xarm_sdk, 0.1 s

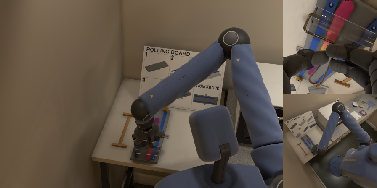R 652 125 63, 42 -13 -90, -2 99 -16, 0, tips 0 -13 159, 15 3 154, -15 10 161. Base. Camera -790 327 1527, 77 -9 -63, -12 -99 0
arm.set_servo_cartesian([651.7, 124.9, 63.2, -170.1, 24.2, -174.5])
arm.set_gripper_position(0)
arm.move_thumb(0.0, -12.6, 159.5)
arm.move_index(15.2, 3.1, 153.8)
arm.move_middle(-15.2, 10.5, 161.4)
base.move(0.0, 0.0, 0.0)

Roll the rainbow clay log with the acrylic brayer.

arm.set_servo_cartesian([664.6, 119.7, 60.4, -169.8, 24.8, -174.1])
arm.set_gripper_position(2)
arm.move_thumb(0.0, -9.0, 157.0)
arm.move_index(15.2, 8.1, 160.6)
arm.move_middle(-15.2, 4.4, 156.8)
base.move(0.0, 0.1, 0.0)
